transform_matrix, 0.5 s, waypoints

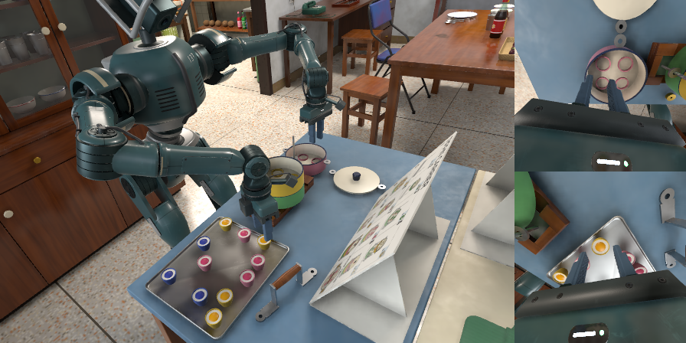R 495 -139 68, 0 0 -100, 91 -42 0, 46. L 414 284 102, 0 -1 -100, -20 -98 1, 27. Base. Camera 899 -582 667, -55 61 -57, 79 61 -11
right matrix: 0.422 0.907 0.001 0.495 0.907 -0.422 0.002 -0.139 0.002 0.000 -1.000 0.068; gripper: 0.046
left matrix: 0.980 -0.199 -0.002 0.414 -0.199 -0.980 -0.014 0.284 0.001 0.014 -1.000 0.102; gripper: 0.027
base: 0.000 0.000 0.000

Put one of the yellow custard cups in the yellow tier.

right matrix: 0.422 0.907 0.001 0.495 0.907 -0.422 0.001 -0.139 0.002 0.000 -1.000 0.068
left matrix: 1.000 0.004 0.001 0.392 0.004 -1.000 -0.008 0.316 0.001 0.008 -1.000 0.090
